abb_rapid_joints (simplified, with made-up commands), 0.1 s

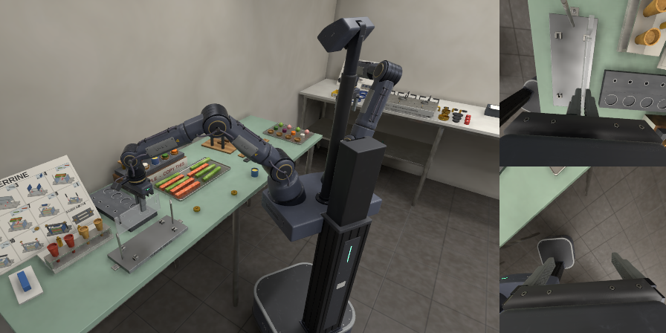R joints 7 5 -11 88 -18 81 -16, 387 -405 316, 0 0 -100, 0 -100 0, 110. L joints 86 29 13 65 -12 67 47, 153 735 150, 0 0 -100, 86 50 0, 6. Torso joints 581. Base. Camera -860 776 888, 78 -38 -50, -42 -91 3
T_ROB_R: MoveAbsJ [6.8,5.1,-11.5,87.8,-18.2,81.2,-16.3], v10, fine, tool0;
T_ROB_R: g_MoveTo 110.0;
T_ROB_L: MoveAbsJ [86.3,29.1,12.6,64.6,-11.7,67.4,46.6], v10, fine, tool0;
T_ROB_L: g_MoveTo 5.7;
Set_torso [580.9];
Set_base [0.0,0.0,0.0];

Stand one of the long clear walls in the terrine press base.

T_ROB_L: MoveAbsJ [86.2,29.3,12.5,64.8,-11.8,67.0,46.6], v10, fine, tool0;
T_ROB_L: g_MoveTo 0.0;
Set_base [-0.1,0.2,0.0];
